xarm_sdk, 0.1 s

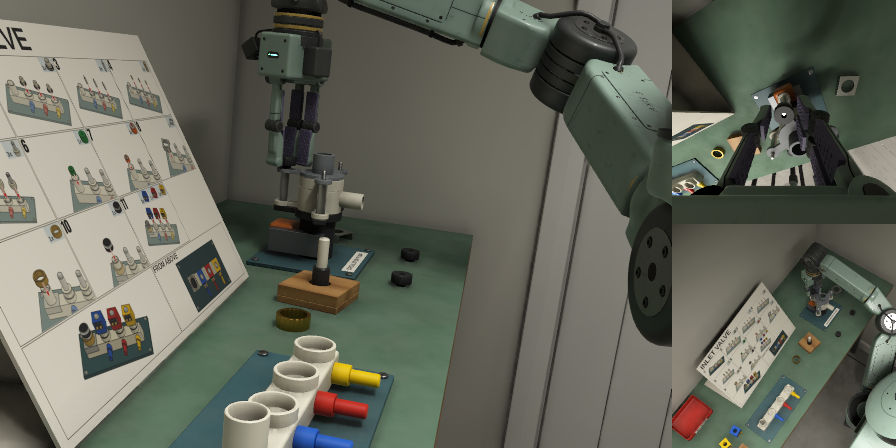R 672 -336 139, 0 0 -100, -41 -91 0, 32. Base. Camera 410 593 261, 19 -96 -21, -97 -22 10
arm.set_servo_cartesian([672.5, -335.6, 139.4, 180.0, -0.1, -24.3])
arm.set_gripper_position(228)
base.move(0.0, 0.0, 0.0)

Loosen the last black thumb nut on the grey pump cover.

arm.set_servo_cartesian([672.3, -335.5, 139.5, 180.0, -0.1, -22.3])
arm.set_gripper_position(151)
base.move(0.0, -0.1, 0.0)
